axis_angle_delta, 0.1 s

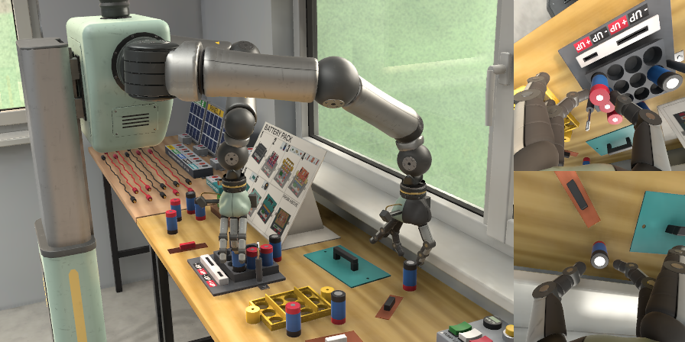R 641 -290 94, -1 1 -100, -25 97 1, 41, tips 0 -30 145, 23 100 132, 0 29 147, -23 103 129. L 290 -57 99, 0 0 -100, 50 87 0, 26, tips 0 23 145, 23 -79 145, 0 -20 146, -23 -78 145. Base. Camera -214 -1481 754, 35 89 -29, 92 -38 -4

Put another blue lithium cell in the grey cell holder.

right position: 0.1 0.1 -1.3; rotation: -0.86 -0.41 0.29 0.1; gripper: 4.5; thumb: 0.0 -0.2 0.0; index: 0.0 0.4 -0.3; middle: 0.0 0.1 0.0; ring: 0.0 0.0 0.0
left position: 0.1 0.0 -1.3; rotation: -0.97 -0.16 -0.17 0.2; gripper: 1.1; thumb: 0.0 -1.1 -0.3; index: 0.0 0.0 0.0; middle: 0.0 1.6 -0.6; ring: 0.0 0.0 0.0
